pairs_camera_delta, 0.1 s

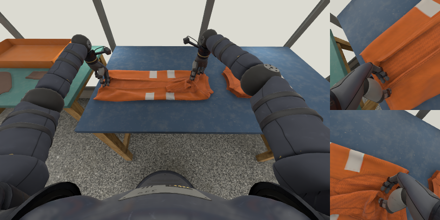R 165 -194 707, -25 88 41, 26 -34 90, 20, tips 15 29 124, 24 64 125, 6 64 125, -10 40 66, -22 39 59. L -354 -152 688, 0 93 38, 0 38 -93, 21, tips 15 -29 124, 24 -65 126, 6 -65 125, -10 -40 66, -21 -39 60. Base. Head 0 55. Camera 1315, 0 -57 -82

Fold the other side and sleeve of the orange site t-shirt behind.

R: position x=+8 y=-23 z=-10 rotation rx=+4.0 ry=-1.3 rz=-2.7 grip=-1 thumb thumb_x=+0 thumb_y=-1 thumb_z=+0 index index_x=+0 index_y=+0 index_z=+0 middle middle_x=+0 middle_y=+1 middle_z=+0 ring ring_x=+0 ring_y=+0 ring_z=+0 little little_x=+1 little_y=+0 little_z=+0 | L: position x=+0 y=-24 z=-9 rotation rx=+4.0 ry=+0.3 rz=+0.4 grip=-1 thumb thumb_x=+0 thumb_y=+0 thumb_z=+0 index index_x=+0 index_y=+0 index_z=+0 middle middle_x=+0 middle_y=+0 middle_z=+0 ring ring_x=+0 ring_y=+0 ring_z=+0 little little_x=+0 little_y=+0 little_z=+0 | base forward=+0 left=+0 turn_left=+0.0
